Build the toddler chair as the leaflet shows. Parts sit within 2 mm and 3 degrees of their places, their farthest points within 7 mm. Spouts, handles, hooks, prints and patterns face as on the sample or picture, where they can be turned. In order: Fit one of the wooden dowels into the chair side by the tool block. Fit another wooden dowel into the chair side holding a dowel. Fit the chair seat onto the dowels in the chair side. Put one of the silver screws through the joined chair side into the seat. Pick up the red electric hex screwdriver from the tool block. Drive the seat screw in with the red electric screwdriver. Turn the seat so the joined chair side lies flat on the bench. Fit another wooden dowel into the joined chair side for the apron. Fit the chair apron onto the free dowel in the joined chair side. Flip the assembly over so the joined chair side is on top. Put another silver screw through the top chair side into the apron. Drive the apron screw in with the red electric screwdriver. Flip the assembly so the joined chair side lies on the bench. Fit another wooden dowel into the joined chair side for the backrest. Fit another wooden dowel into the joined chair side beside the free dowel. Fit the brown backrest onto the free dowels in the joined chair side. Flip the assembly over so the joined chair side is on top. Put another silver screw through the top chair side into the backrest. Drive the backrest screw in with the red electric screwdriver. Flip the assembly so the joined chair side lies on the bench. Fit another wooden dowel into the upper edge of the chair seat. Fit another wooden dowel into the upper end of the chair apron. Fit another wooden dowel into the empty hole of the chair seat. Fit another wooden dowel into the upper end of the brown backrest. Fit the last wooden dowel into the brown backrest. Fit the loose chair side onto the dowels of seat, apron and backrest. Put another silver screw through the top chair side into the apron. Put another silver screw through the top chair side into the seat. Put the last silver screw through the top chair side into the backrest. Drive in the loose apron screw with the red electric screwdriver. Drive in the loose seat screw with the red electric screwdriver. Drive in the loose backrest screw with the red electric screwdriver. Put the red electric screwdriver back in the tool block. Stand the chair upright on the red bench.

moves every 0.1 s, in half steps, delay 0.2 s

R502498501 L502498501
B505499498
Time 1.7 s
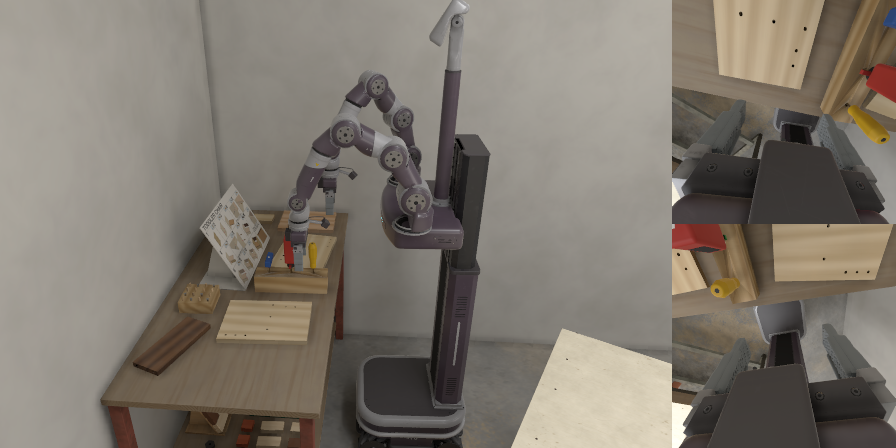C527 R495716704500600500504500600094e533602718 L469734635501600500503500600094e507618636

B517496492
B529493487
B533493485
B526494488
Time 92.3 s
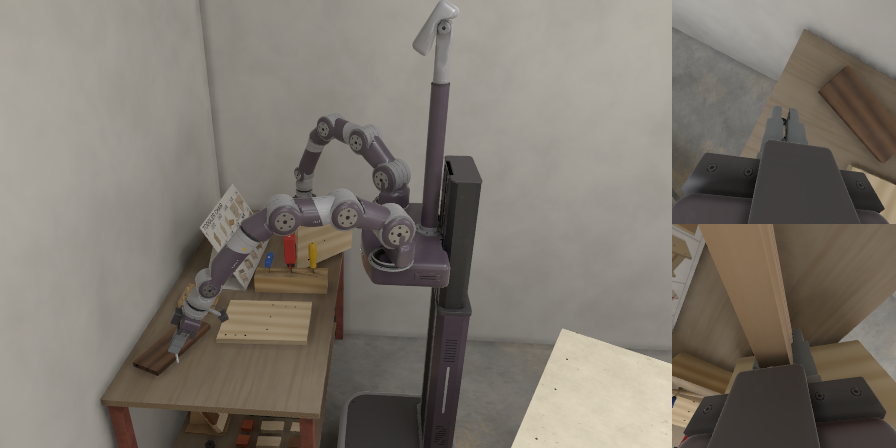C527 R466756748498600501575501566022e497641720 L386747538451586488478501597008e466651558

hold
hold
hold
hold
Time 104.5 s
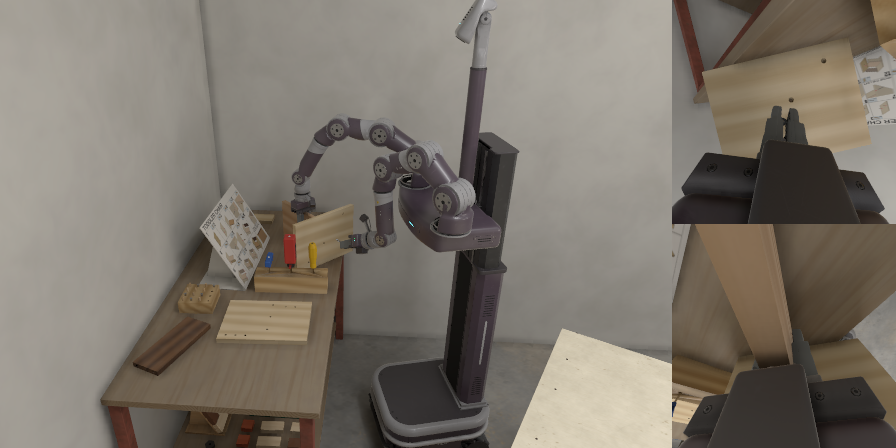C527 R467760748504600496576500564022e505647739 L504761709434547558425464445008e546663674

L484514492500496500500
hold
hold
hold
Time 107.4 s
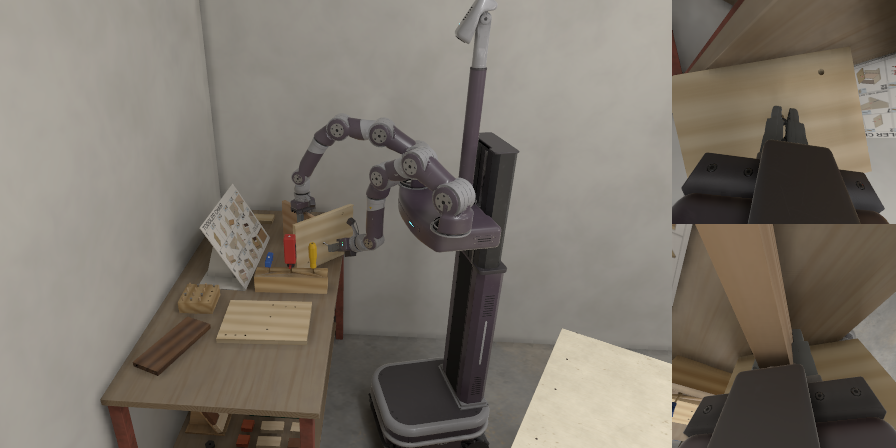C527 R466760748503600496576500565022e505646739 L493766715431547555429466439008e543671675

L488496514
L487494516
L487492516
hold
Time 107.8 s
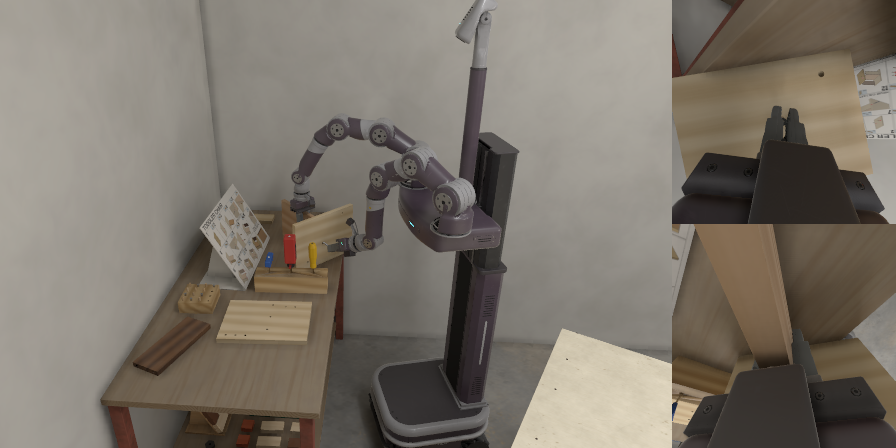C527 R466760749503600497576500565022e505646739 L493767716431548554428466439008e543671675

L491490513
hold
hold
L489490512503500502514
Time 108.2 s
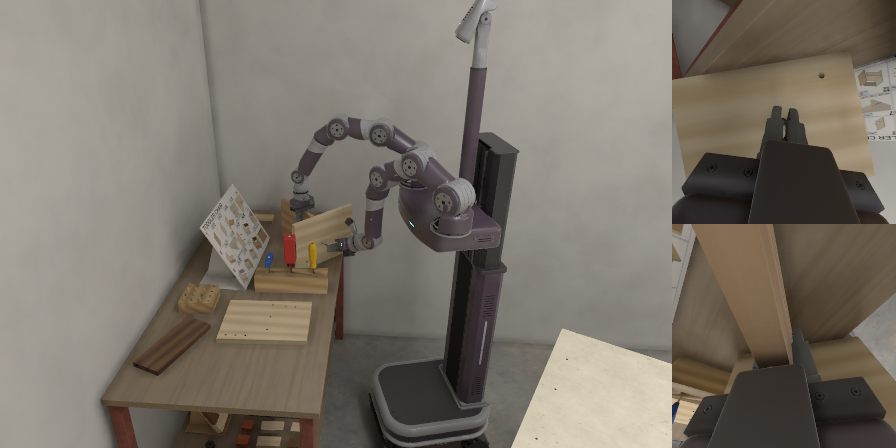C527 R465759749503600497576500565022e505646739 L492767716431548554428466439008e543671675

hold
hold
hold
hold
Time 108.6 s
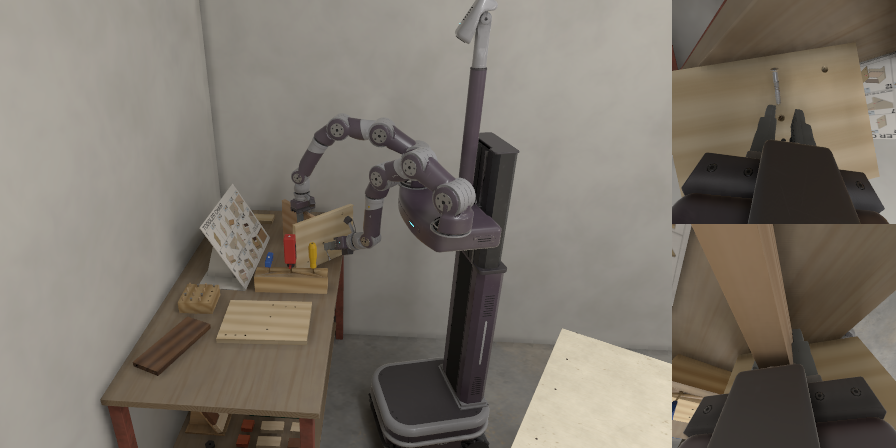C527 R466760748504600495576500565022e505647739 L491766718431547555429466439022e543671675

hold
hold
hold
hold
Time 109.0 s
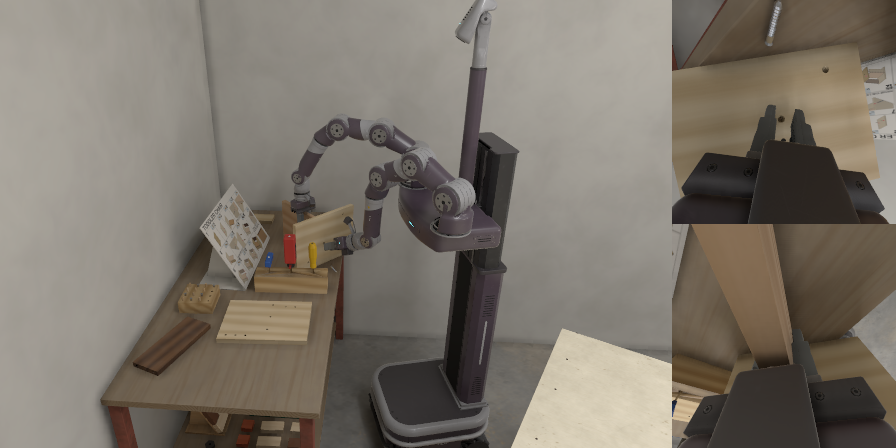C527 R467760748505600495576500565022e505647739 L491766718431547555429466439022e543671675

L504498498
hold
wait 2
L506498494
L509498489
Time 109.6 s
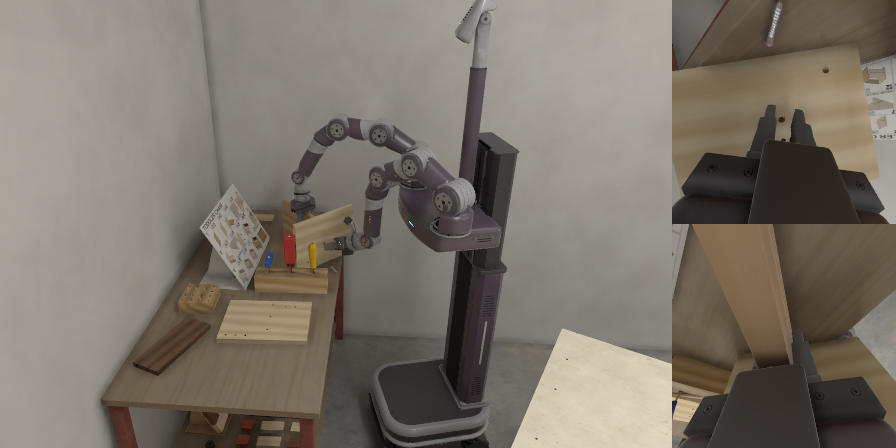C527 R467760748505600495576500564022e505647739 L491766718431547555429466439022e543672675

L516498479499502502500
L523498472495504504500
L525500473487510508500
L522504478478516512500
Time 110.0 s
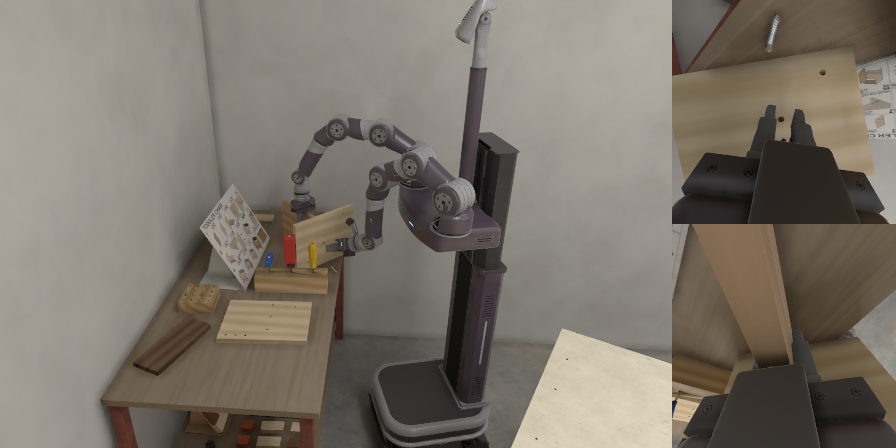C527 R467760748505600495576500564022e505647739 L493767715431547555428465440022e543671675

L513508487466522516500
L505510496457530522500
L502510504453534524500
L501510506451536523500
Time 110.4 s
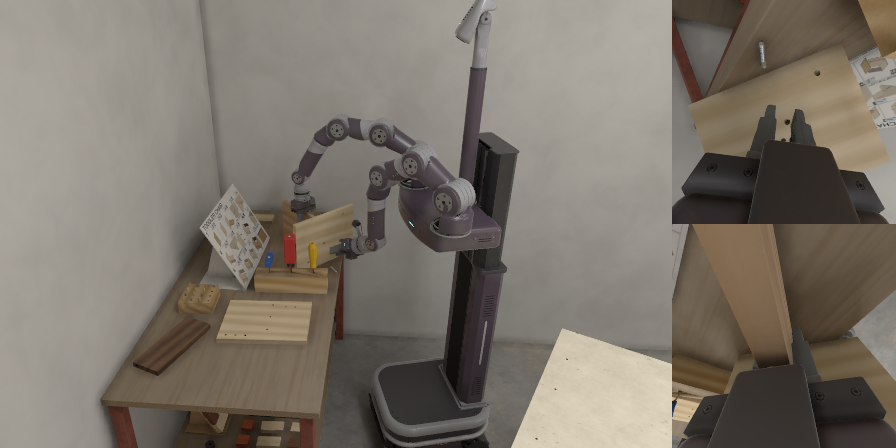C527 R467760748504600495576500565022e505647739 L496768712434552554426447460022e542670674

L501512506451538523500
L499512504451540523500
L499510504454542522500
L501510503454544522500
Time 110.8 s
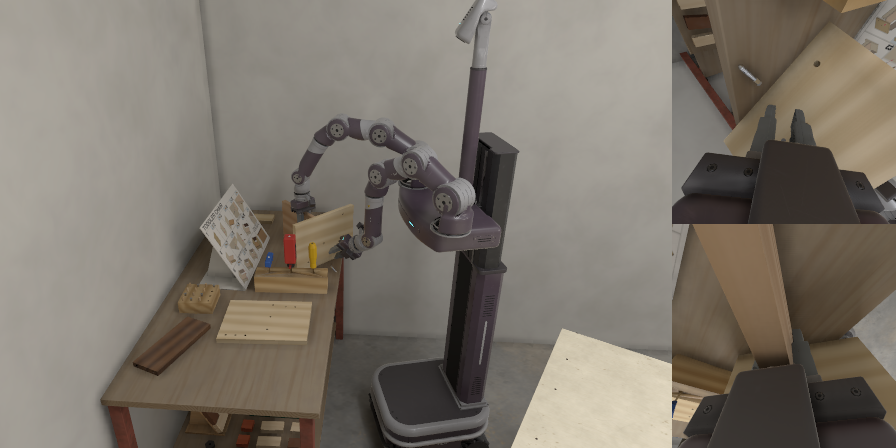C527 R467760748504600495576500564022e505647739 L496771713438559552430428498022e542669674

L501510503454544522500
L502508501455544521500
L502508501458546520500
L502508501458546520500
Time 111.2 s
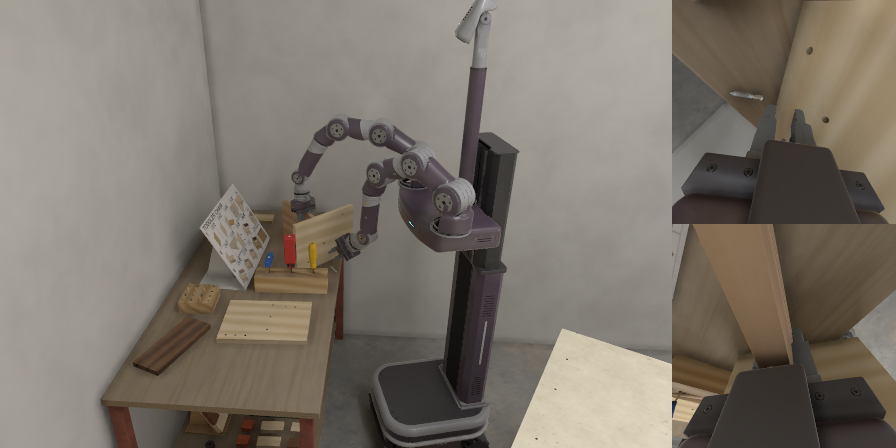C527 R467760748504600495576500565022e505647739 L495774714445568549454427550022e540668674

L500508500458548520500
L502508501459550518500
L500508500458548516500
L499506497462544511500
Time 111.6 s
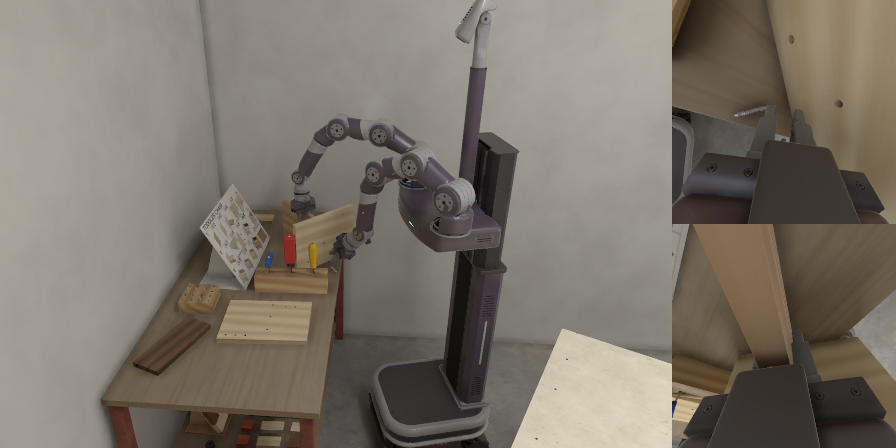C527 R467760748504600495576500564022e505647739 L495777714451575545489444582022e539667675

L502504497477528506500
Re497500501 Le509508489
Le517512485
L503496499498500499496
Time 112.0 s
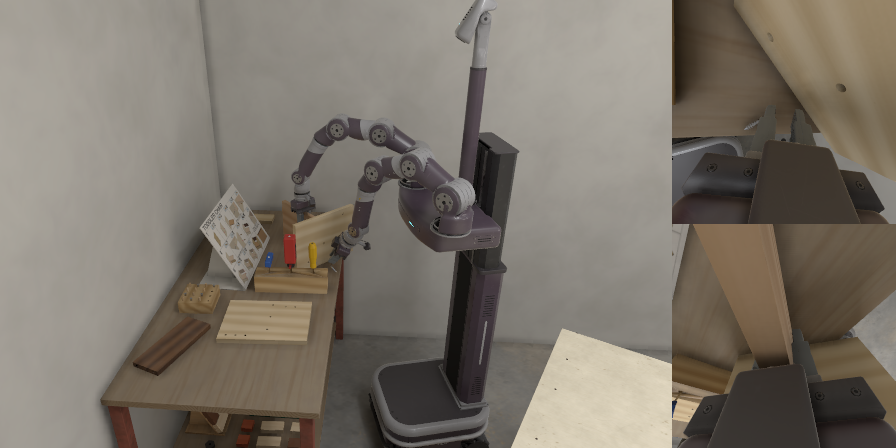C527 R467760748504600495576500564022e505647739 L495778714457581539516464592022e538666675

Re499500502 L502504497486510493500e502504494
L498510492468520486500
L499510487461526479500
L502506489463528473500
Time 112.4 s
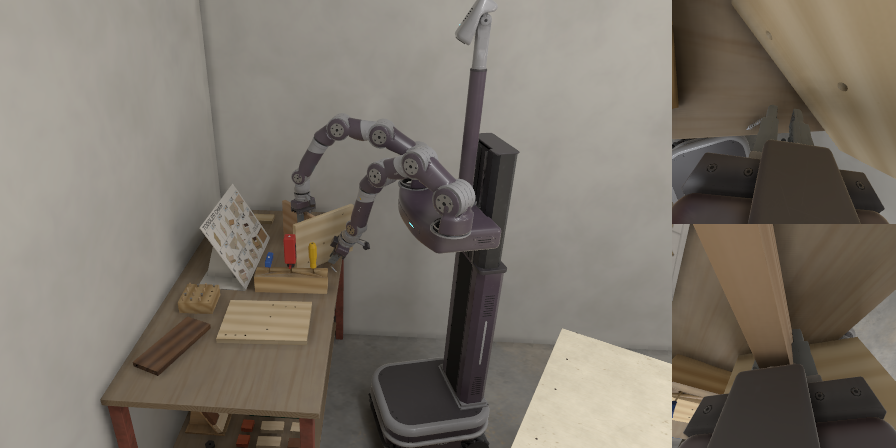C527 R467760748504600495576500564022e505646739 L495779714462586535520471594018e541667673

L505502489468536479500
L507498490473548487500
L507496493478556493500
L508494496483560496500
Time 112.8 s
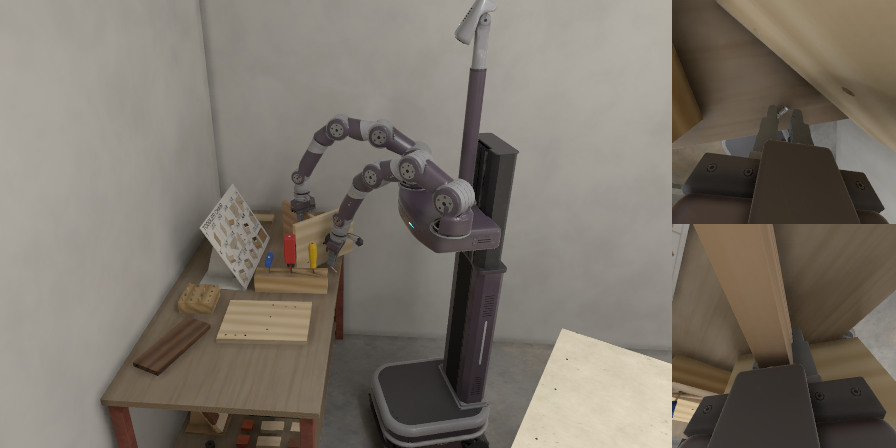C527 R467760748504600495576500565022e504646739 L494781712481596519537489592018e537669674

L507494497487558498500
L507494497489550498500
L506496499492536497500
L504496498497522498500
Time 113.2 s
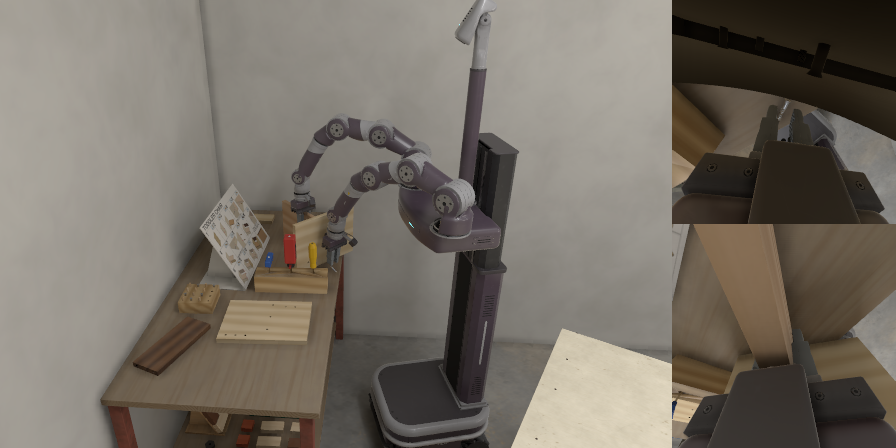C527 R467760748504600495577500564022e504646739 L495780711491599511572499569018e536671675

L504498498498510499500
hold
hold
hold
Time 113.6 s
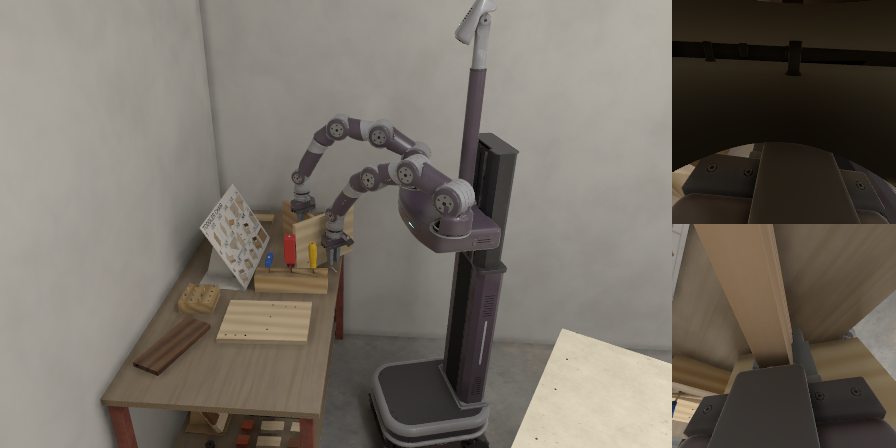C527 R467760748504600495576500564022e504646739 L496780711495600508584500554018e535672675

hold
L503500495502502501500
L504504493
L504510493500502500500
L506516492501504503500
L507518490501504503500
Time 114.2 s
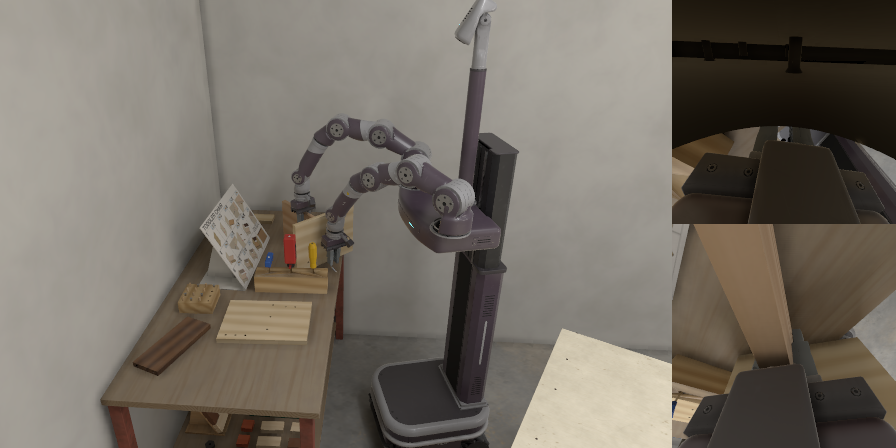C527 R467760748504600495576500564022e504646739 L496781711495600509585500553018e535672675

L508520491502504501500
L506518494
L503512495500502500500
L503510495
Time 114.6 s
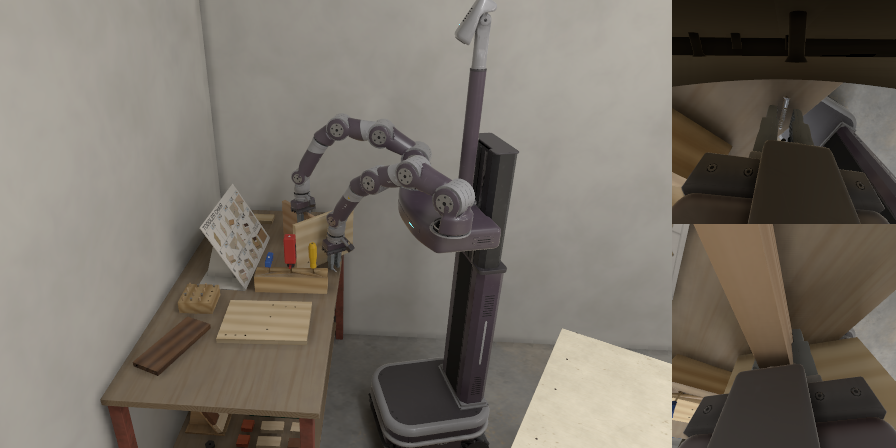C527 R467760748504600495576500564022e504646739 L497785709495599509586500550018e535675674

L502508497
hold
L503500499
L503502499
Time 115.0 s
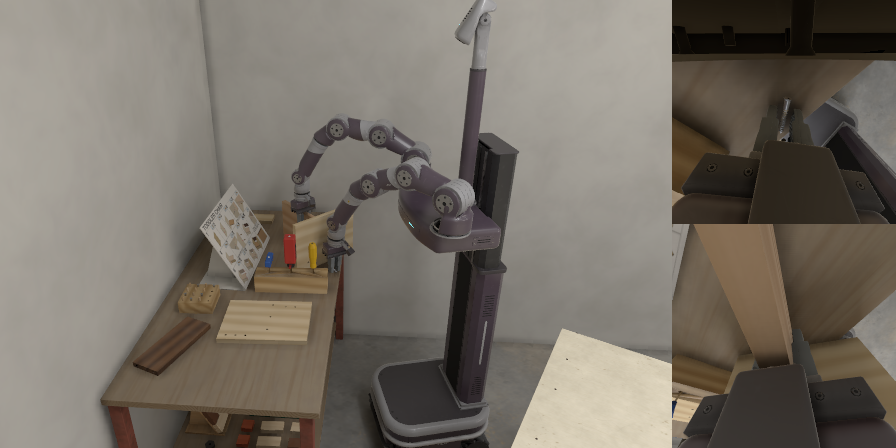C527 R467760748504600495577500564022e504646739 L497788709495599509587500550018e535678674

hold
hold
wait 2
L503502499502500501482
hold
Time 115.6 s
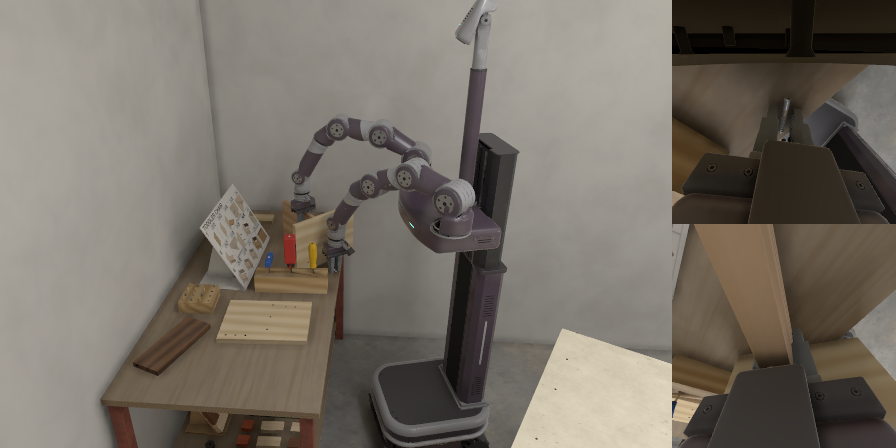C527 R467760748504600495576500564022e504647739 L497788709495599509587500550018e535678674

hold
hold
hold
hold
hold
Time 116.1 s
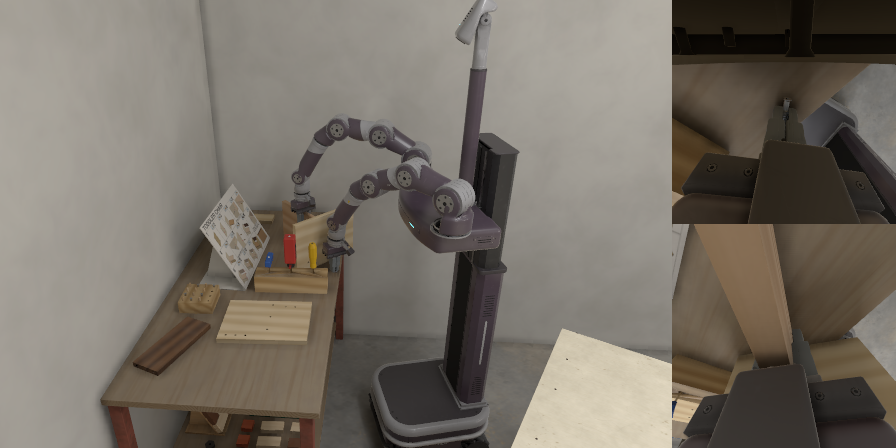C527 R467760748504600495576500565022e504647739 L497788709495599509587500550006e535678674

L503498499
L503492499
L504482498
L502472497
L505470496
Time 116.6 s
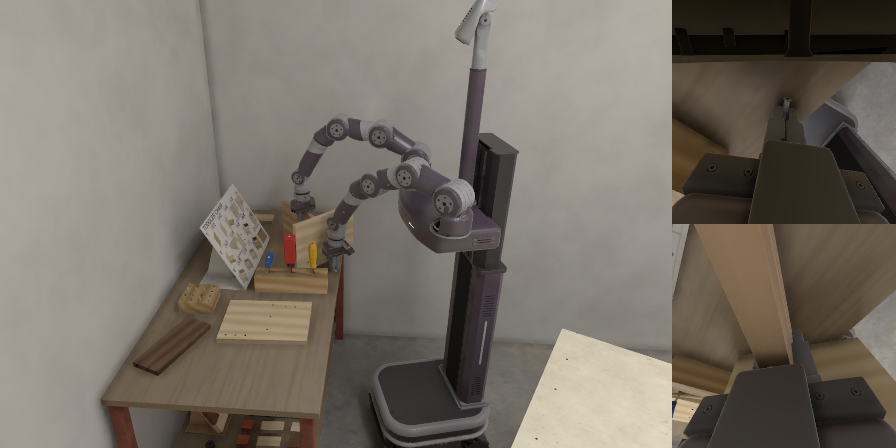C527 R467760748504600495576500564022e504647739 L497787709495599510587500550005e535677674

L504470498
L504478498
L501486498
L501492498
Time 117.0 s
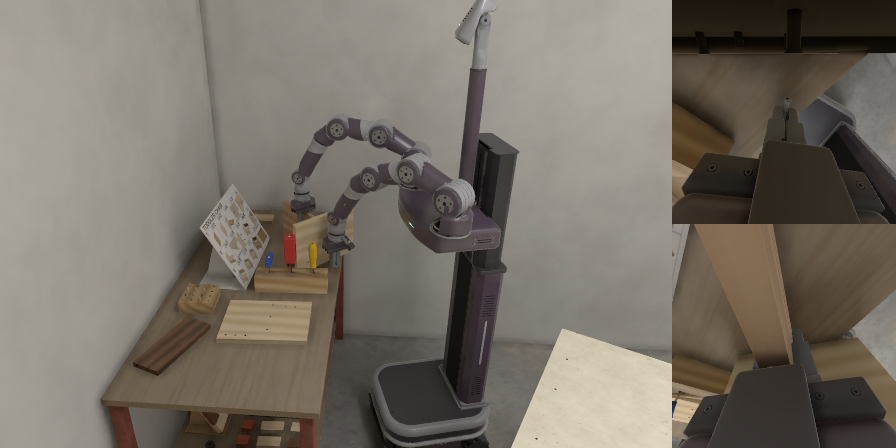C527 R467760748504600495576500564022e504646739 L497781709494599510587500550005e535671674

hold
L504498498
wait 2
L507498490500492500500
L512498479500484500500
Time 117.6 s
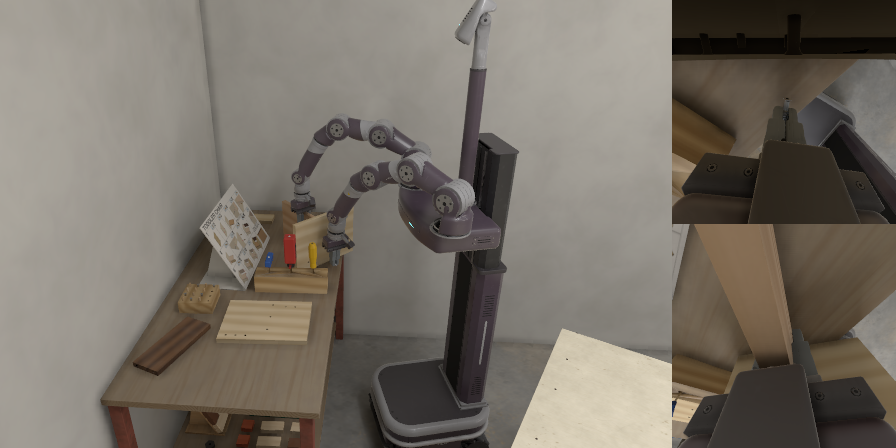C527 R467760748504600495576500564022e504646739 L497780709495599509587500550005e535670674

L516496465499470497500
L520496451499456494500
L525498437499444494500
L526498428499438494500
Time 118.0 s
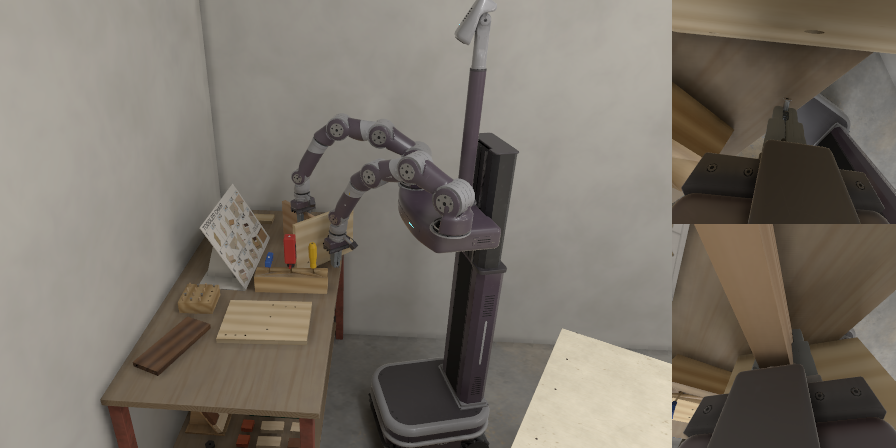C527 R467760748504600495577500564022e504646739 L499780705494599509580499561005e535667673

L525498426499436494500
L524500427499434494500
L522500431499432494500
L519498431496432495500
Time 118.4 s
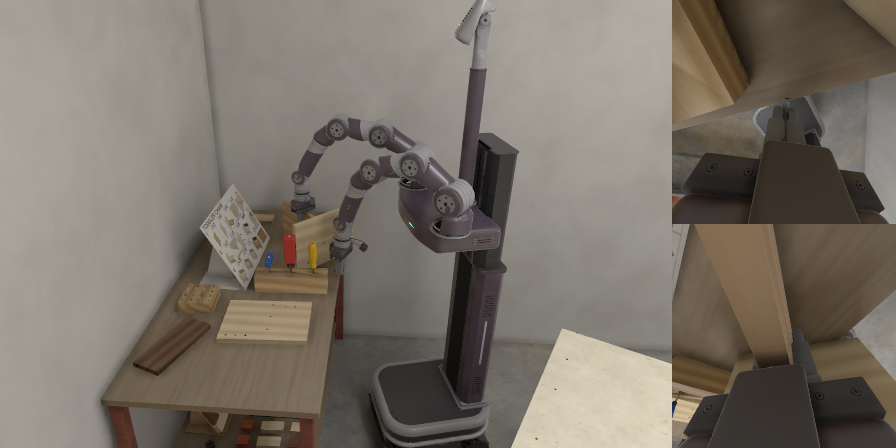C527 R467760748504600495576500565022e504646739 L503780690495600506545497589005e534661667

L515498433496434495500
L515498438498434496500
L511498440499434497500
L507498442498434496500
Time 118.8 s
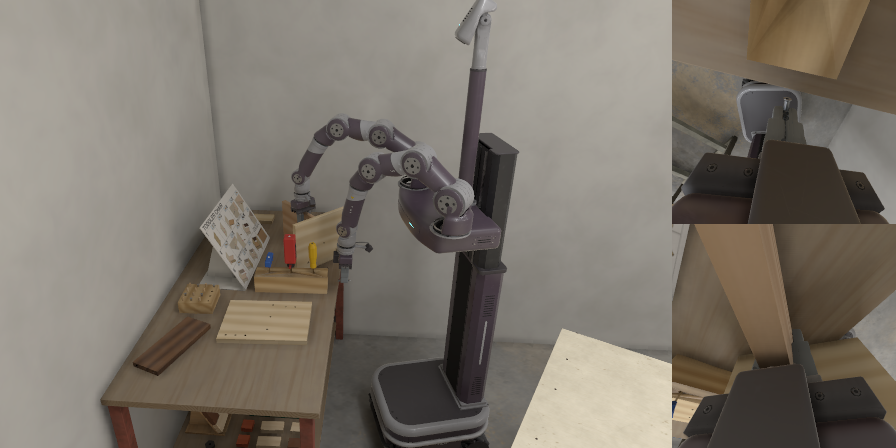C527 R467760748504600495576500564022e504647739 L507781675497600502494498600005e532658661

L505498446498434496500
L502498446497434498500
L498498448497434498500
L494498451497432498500
